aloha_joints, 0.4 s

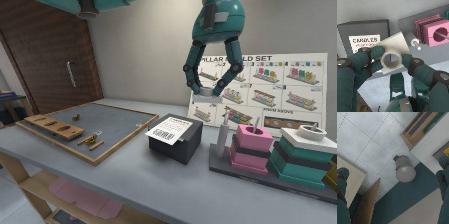R joints 98 99 -54 118 119 -107 -16, 331 -335 316, 0 0 -100, 42 91 0, 126, tips 0 -75 146, 12 74 147, -12 74 147. L joints 92 60 -63 110 -82 96 -19, 428 155 179, -1 0 -100, 2 -100 0, 23, tips 0 20 146, 12 -19 147, -12 -20 147. Torso joints 472. Base. Head 40 22. Camera 178 60 222, 71 60 -37, 64 -76 0
[1.610, 1.054, -1.101, 1.912, -1.429, 1.682, -0.327, 0.18, 0.000, 0.020, 0.146, 0.012, -0.019, 0.147, -0.012, -0.020, 0.147, 1.702, 1.726, -0.939, 2.061, 2.085, -1.867, -0.283, 1.00, 0.000, -0.075, 0.146, 0.012, 0.074, 0.147, -0.012, 0.074, 0.147, 0.472, 0.000, 0.000, 0.000, 0.700, 0.382]

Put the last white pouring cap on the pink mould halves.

[1.685, 0.779, -1.137, 1.713, -1.484, 1.685, -0.422, 0.06, 0.000, 0.010, 0.143, 0.012, -0.012, 0.145, -0.012, -0.013, 0.145, 1.704, 1.726, -0.937, 2.062, 2.086, -1.867, -0.281, 1.00, 0.000, -0.075, 0.146, 0.012, 0.074, 0.147, -0.012, 0.074, 0.147, 0.472, 0.000, 0.000, 0.000, 0.699, 0.382]
